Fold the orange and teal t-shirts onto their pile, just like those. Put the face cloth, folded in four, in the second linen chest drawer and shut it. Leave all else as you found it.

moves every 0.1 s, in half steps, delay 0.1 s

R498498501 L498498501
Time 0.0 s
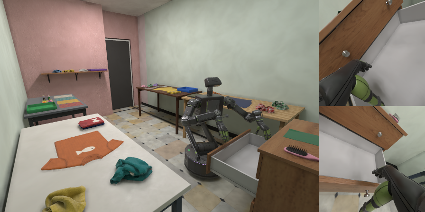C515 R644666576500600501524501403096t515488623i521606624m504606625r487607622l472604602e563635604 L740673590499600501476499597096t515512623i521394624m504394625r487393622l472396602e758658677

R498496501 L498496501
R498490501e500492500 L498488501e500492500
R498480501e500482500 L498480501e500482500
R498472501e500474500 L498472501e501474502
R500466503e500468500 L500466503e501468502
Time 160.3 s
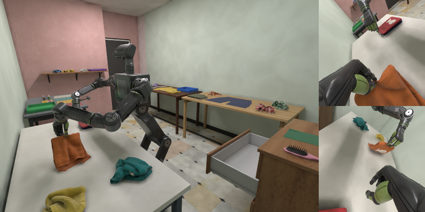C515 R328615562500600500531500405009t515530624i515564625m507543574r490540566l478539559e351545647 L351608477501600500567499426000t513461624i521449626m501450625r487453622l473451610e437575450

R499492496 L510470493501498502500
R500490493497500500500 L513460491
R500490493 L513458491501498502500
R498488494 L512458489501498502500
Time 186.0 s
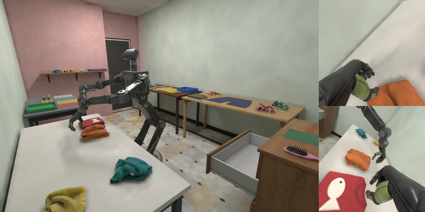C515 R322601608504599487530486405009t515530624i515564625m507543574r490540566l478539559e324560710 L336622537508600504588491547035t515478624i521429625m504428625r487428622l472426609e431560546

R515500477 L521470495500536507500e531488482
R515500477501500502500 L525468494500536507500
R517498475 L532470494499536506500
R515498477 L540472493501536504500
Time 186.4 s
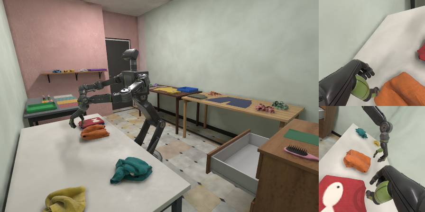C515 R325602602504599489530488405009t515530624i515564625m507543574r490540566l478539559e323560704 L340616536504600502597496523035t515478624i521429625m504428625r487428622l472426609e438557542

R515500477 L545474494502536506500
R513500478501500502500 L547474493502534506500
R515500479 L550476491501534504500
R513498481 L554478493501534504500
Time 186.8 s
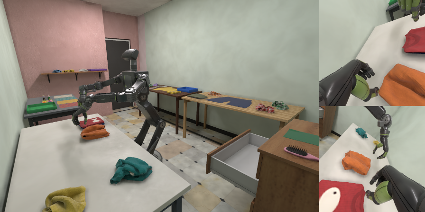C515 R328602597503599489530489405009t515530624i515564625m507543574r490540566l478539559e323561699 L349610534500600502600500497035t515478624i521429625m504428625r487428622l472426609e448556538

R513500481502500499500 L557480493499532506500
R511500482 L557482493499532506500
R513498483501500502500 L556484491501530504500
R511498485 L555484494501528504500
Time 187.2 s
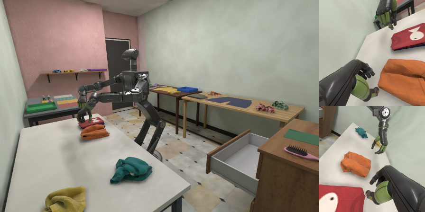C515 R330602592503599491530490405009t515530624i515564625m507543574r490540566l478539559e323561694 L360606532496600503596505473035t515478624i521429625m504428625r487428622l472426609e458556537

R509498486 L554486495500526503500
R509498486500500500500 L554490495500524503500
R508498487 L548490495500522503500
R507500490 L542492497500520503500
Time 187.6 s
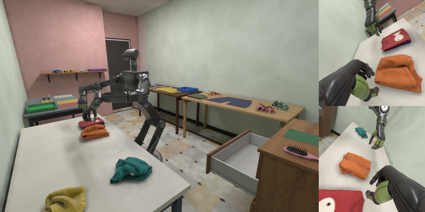C515 R332602588503600491530491405009t515530624i515564625m507543574r490540566l478539559e324561690 L372603530493600504589508455035t515478624i521429625m504428625r487428622l472426609e467556536

R505500496 L526494498
L508496501502504499500
R500498503500500500500
R500498503 L498498504500500500500
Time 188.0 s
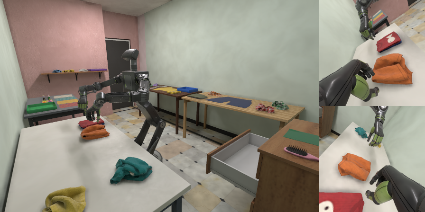C515 R333603586502600491530491405009t515530624i515564625m507543574r490540566l478539559e324561689 L378603529493600505584509447035t515478624i521429625m504428625r487428622l472426609e470556536

hold
hold
hold
R501498504
R499498506 L501496504
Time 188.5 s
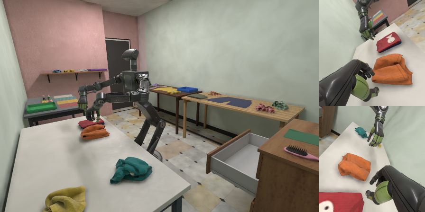C515 R333603586502600491530491405009t515530624i515564625m507543574r490540566l478539559e324561688 L377603529493600505584509447035t515478624i521429625m504428625r487428622l472426609e470556536

R499498506
hold
hold
B501501500
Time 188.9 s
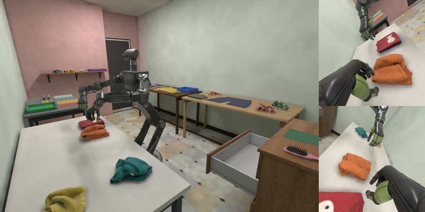C515 R333603587503600491530491405009t515530624i515564625m507543574r490540566l478539559e324561689 L377602529493600505584509447035t515478624i521429625m504428625r487428622l472426609e470556536

B505507500
B513517500
B522529500
B529539501
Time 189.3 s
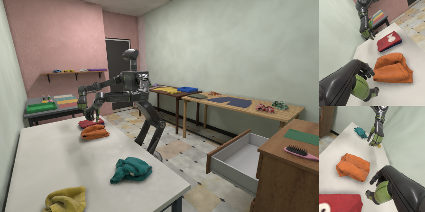C515 R333602583503600491530490405009t515530624i515564625m507543574r490540566l478539559e324561685 L377601525493600504584508447035t515478624i521429625m504428625r487428622l472426609e470556532

B533545501
B534546500
B533544500
B529539500
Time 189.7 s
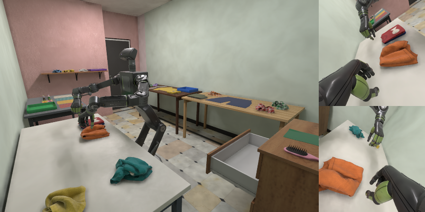C515 R334603556503600492530491405009t515530624i515564625m507543574r490540566l478539559e325561662 L378603499493600505584509447035t515478624i521429625m504428625r487428622l472426609e471556510

B522529500
R500496510 B513517500
hold
hold
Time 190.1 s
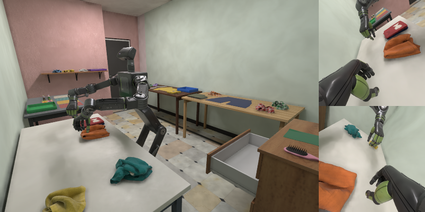C515 R334603543502600492530491405009t515530624i515564625m507543574r490540566l478539559e325561646 L378603485493600505584509447035t515478624i521429625m504428625r487428622l472426609e471555493

hold
hold
hold
hold
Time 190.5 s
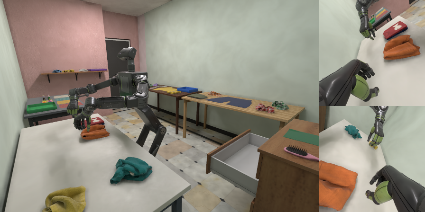C515 R334602545503600491530491405009t515530624i515564625m507543574r490540566l478539559e325561646 L378602487493600505584509447035t515478624i521429625m504428625r487428622l472426609e471556493

hold
hold
hold
R501498504 Li500499500
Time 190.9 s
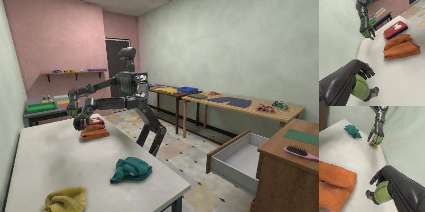C515 R334603543503600491530491405009t515530624i515564625m507543574r490540566l478539559e325561645 L378602486493600505584509447035t515478624i521429625m504428625r487428622l472426609e471556493

Lt500505501i499493502m500507497r500502499
Lt500516502i498481502m501518485r501516491l502509498
Lt500527500i496476500m502527466r502529473l505524488
Lt500527498i495475497m502521460r502528455l507535466
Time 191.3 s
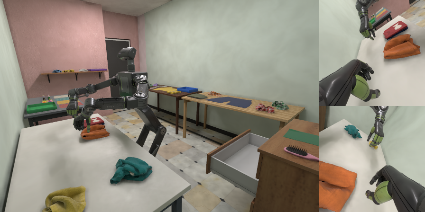C515 R334603543503600491530491405009t515530624i515564625m507543574r490540566l478539559e325561645 L378602486493600505584509447041t515484625i520420627m504437619r488433619l473428609e471556493

Lt501518497m501507471r502512460l503523458
Lm500502487r501503478l501508468
Lm500501494l500500487
Lt500501500m500500495r500500495l501500495
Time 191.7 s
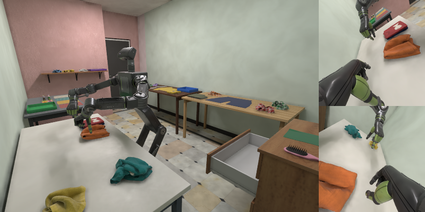C515 R334603543503600491530491405009t515530624i515564625m507543574r490540566l478539559e325561645 L378602486493600505584509447070t515511623i515395624m506457578r490460571l478461564e471556493

Ll501500497
Lr500500498
R502498506t500495500i500505500 L502498506t500492501i500513501r500500499
R507498520496496501500 L507500520501504504500t500489501i500516501l500500499
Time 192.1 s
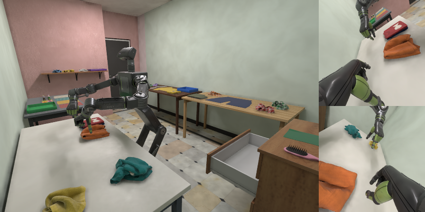C515 R334603543503600491530491405009t515529624i515564625m507543574r490540566l478539559e325561645 L378602486493600505584509447071t515512623i515396624m506456574r490460567l479461560e471556493

R514500532493494500500 L514502532501506509500t500486501i500514501
R516502538490494500500t500498500i500502500 L518504541501506509500t500488500i500513500
R517504540490492500500 L519506543503508510500t500488500i500513500
R518506541490492500500 L519508543503508510500t500487500i500512500
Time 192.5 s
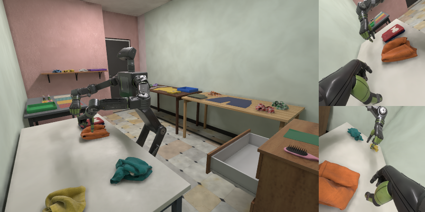C515 R337603549503599486534486407016t515525624i515569625m507543574r490540566l478539559e325563652 L381604493487599506582514444044t515495624i515417625m506456574r490460566l479461560e476557494

R518506541487492499500 L519508546503508510500t500488500i500512500
R519508543487490499500 L518510549504510512500t500490500i500505500
R520510545487490499500 L518512549505510514500t500491500i500505500
R520510545486490501500 L518514549503510515500t500497499i501507499r500500499
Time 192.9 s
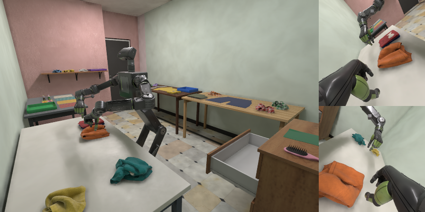C515 R341605558504597477540478411017t515524624i515569625m507543574r490540566l478539559e326566663 L385606502479597510576523439024t515481625i515428625m506456574r490460566l479461560e483558496

R520512545486490501500 L519516550502510513500t500501500i500501500
R523514542486490501500 L518516549505512514500t500494499i500506499
R524514539484488499500 L515516548505512514500t501480496i502517495m500500497r500500498l500499498
R523516538484488499500 L513518548503512515500t500499500i499500500m500500501r500500501l500500501
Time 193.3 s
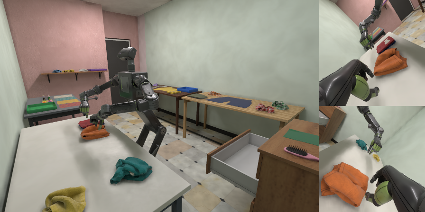C515 R345607566505595468546469417017t515524624i515569625m507543574r490540566l478539559e329568675 L388609511471595514569531435019t515478624i516432625m506456574r490460566l479461559e489560498

R524518537486488501500 L511520546503512515500t500504501i499493501m500500501r500500501l500500501
R526518533486488501500 L512520543503512515500i498489503e510512507
R526518528486488498500 L509520543503510515500e508512507
R525518524487490499500 L507522540505508514500
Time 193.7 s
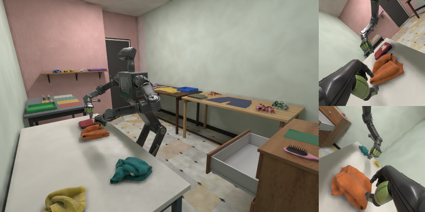C515 R351612573509590457554459426017t515524624i515569625m507543574r490540566l478539559e333571684 L390614522461590520558540429016t515475624i515431625m506456574r490460566l479461560e493562500

R525520521489492498500 L505524541505508511500
R525522521490492500500 L504524536504508509500
R523522521490494500500 L503524535503508510500
R521522519492494499500 L504524532501506509500
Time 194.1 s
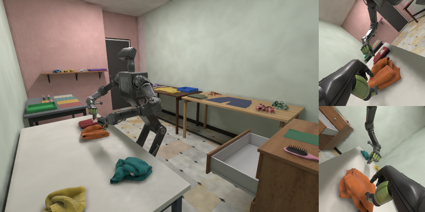C515 R356616577512586450558453433017t515524624i515569625m507543574r490540566l478539559e338575689 L391619530455586525550547428017t515476624i515431626m506456574r490460566l479461560e493567502

R522524516492494499500 L502524530503506508500
R519524513492494499500e516514508 L500524527503506508500
R517522513492494499500 L499524526503506508500
R514522509493494500500 L499522523502506506500
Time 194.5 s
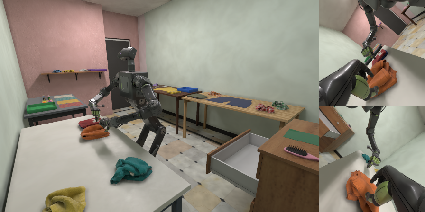C515 R360621580515582445560448439017t515524624i515569625m507543574r490540566l478539559e342578692 L391625537451582529544552427017t515476624i515431626m506456574r490460566l479461560e493572504

R516520508493494500500 L498520521502504506500
R515518507494496499500 L499520518502504506500
R512514506496498498500 L499516516502504506500
R506508505497498500500 L500508507
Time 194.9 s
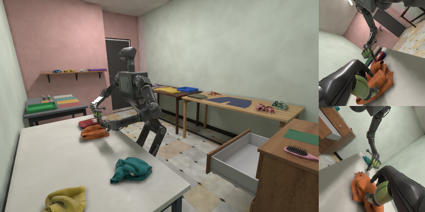C515 R363626582518580442561445443017t515524624i515569625m507543574r490540566l478539559e345582693 L390629541449580532539555426017t515476624i515431626m506456574r490460566l479461560e492577507

hold
hold
hold
hold
R506504495 L498504507
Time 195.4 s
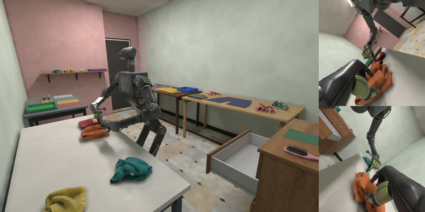C515 R364626582518579441562444444017t515524624i515569625m507543574r490540566l478539559e346583694 L390630541448579533538556426017t515476624i515431626m506456574r490460566l479461560e491579507

R511512492 L493512510
R515516489 L488516514
R515516489 L489516515
R516516488 L489514515
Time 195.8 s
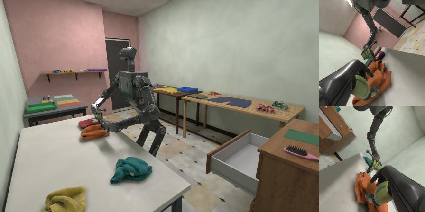C515 R365629580518579442562444444017t515524624i515569625m507543574r490540566l478539559e347585692 L389633543448579532538555426017t515476624i515431626m506456574r490460566l479461560e489581508

R516516488 L489514515
R516514488 L487512517
R516510488 L488508514e486506498
R515508489 L491506511
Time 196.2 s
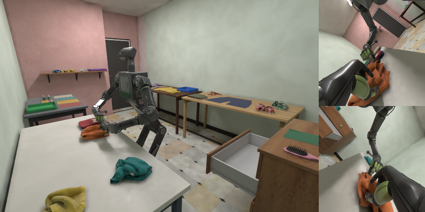C515 R369633577518579442562444444017t515524624i515569625m507543574r490540566l478539559e348588689 L385636547448579533538556426017t515476624i515431626m506456574r490460566l479461560e487584510

R511506492 L493506510
R510502493 L495502511
R508502494 L496500508
hold
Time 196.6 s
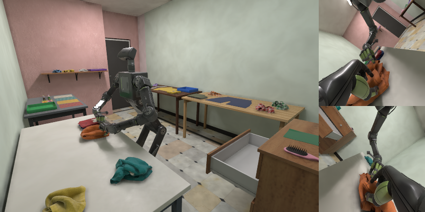C515 R371634575518579441562444444017t515524624i515569625m507543574r490540566l478539559e349590687 L384638549448579532538555426017t515476624i515431626m506456574r490460566l479461560e485585510

L500500503
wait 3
Rt500506500i500496500 Lt499495500i500507499
hold
Ri500496500 Lt500495500
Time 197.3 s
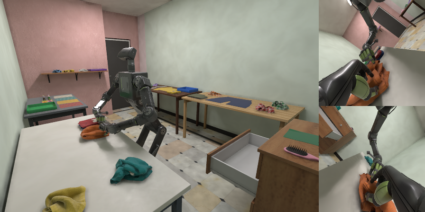C515 R371634575518579441562444444015t515525624i515569625m507543574r490540566l478539559e349590687 L383638549448579532538555426015t515475624i515432626m506456574r490460566l479461560e484586510

Rt500504500i500496500 Lt500496500i500504500
Rt500504500i500496500 Lt500496500
Rt500504500i500495500 Lt500496500i500504500
Rt500505500i500495500 Lt500496500i500504500
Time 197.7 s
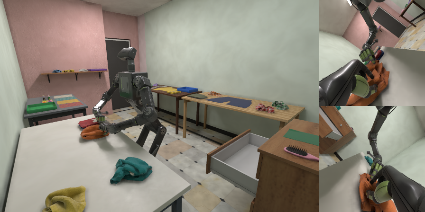C515 R371634575518579442562444444006t515532624i515563625m507543574r490540566l478539559e349590687 L383638549448579532538555426006t515469624i515439625m506456574r490460566l479461560e484586510

Rt500505500i500495500 Lt500496500i500504500
Rt500505500i501495500 Lt500496500i500505500
Rt500505500i501495500 Lt500495500i500505500
Rt500505500i501495500 Lt500495500i501505500
